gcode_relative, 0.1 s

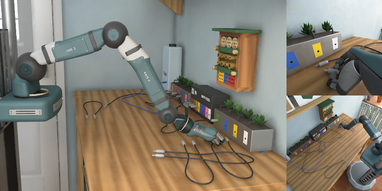R 775 -52 -1, 59 44 -68, 64 -77 5, 1, tips 18 35 106, 19 59 107, 6 44 67. Base. Camera 371 -1303 479, 9 97 -22, 100 -8 2

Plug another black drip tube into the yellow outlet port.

G91 G1 X-0.1 Y0.7 Z3.7 A0.2 B0.2 C0.0 S0.0
M100 (thumb) 0.3 1.5 -1.0
M100 (index) 0.3 -1.4 -0.6
